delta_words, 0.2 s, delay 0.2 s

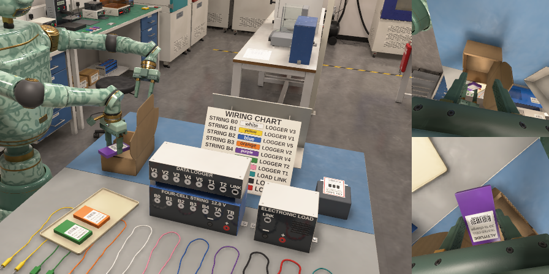R -314 775 1356, 0 100 0, -74 0 68, 57. L -244 677 1662, -12 81 -57, 98 0 -20, 50. Base. Camera 893, 2 46 89, 100 -5 0

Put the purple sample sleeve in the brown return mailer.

R right 11 down 2 away 55 ccw 18 tipright 1 close 10 L right 0 B500500500
